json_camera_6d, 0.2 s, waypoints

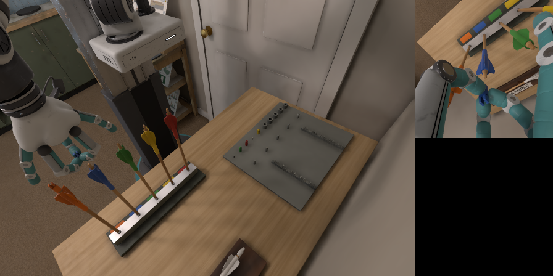R -267 44 447, 11 64 76, 71 48 -51, 8, tips 0 -11 132, 89 -29 145, 7 9 132, -8 10 132, -89 -29 145. Base. Camera 718, -11 -64 -76
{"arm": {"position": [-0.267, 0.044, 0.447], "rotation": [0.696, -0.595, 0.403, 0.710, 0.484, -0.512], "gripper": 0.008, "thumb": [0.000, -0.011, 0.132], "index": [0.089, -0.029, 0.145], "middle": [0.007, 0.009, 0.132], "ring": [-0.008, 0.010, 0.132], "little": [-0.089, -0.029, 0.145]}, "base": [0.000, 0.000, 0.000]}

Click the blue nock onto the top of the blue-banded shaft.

{"arm": {"position": [-0.266, 0.043, 0.449], "rotation": [0.702, -0.590, 0.400, 0.704, 0.490, -0.514], "gripper": 0.000, "thumb": [0.000, -0.006, 0.129], "index": [0.089, -0.029, 0.145], "middle": [0.004, 0.005, 0.129], "ring": [-0.005, 0.006, 0.129], "little": [-0.089, -0.029, 0.146]}, "base": [0.000, -0.001, 0.000]}
